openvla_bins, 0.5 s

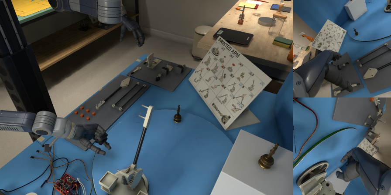R -156 196 871, 81 58 -11, 28 -20 94, 19, tips 15 22 125, 16 69 125, 6 44 75, -10 41 66, -21 39 59. L -85 -296 1222, 1 76 65, -87 -31 38, 96, tips 15 12 123, 21 -106 124, 4 -106 125, -13 -107 122, -28 -104 102. Base. Camera 816, -1 -76 -65

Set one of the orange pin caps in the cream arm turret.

92 95 176 162 87 178 0 130 151 120 132 104 120 128 128 124 128 128 125 128 128 126 128 128 128 128 128 128 255 128 128 128 128 128 128 128 128 128 128 128 128 128 128 128 128 128 128
